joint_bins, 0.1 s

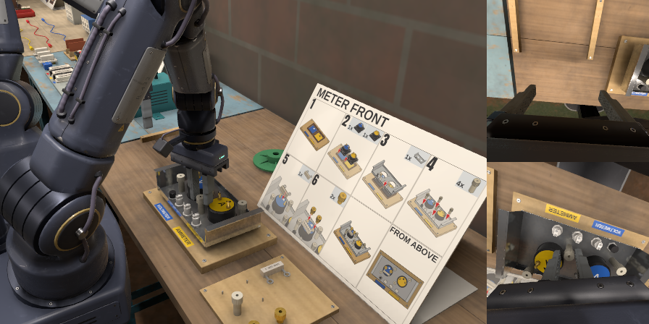R joints -19 33 10 120 -35 43 -145, 350 -63 79, 0 -1 -100, -39 92 -1, 24. L joints -16 6 -14 124 -24 53 17, 335 237 151, 1 0 -100, 1 -100 0, 110. Torso joints 473. Base. Camera 15 -777 595, 45 74 -49, 85 -52 0

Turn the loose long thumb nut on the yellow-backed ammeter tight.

128 128 128 128 128 128 128 1 128 128 128 128 128 128 128 255 128 128 128 128
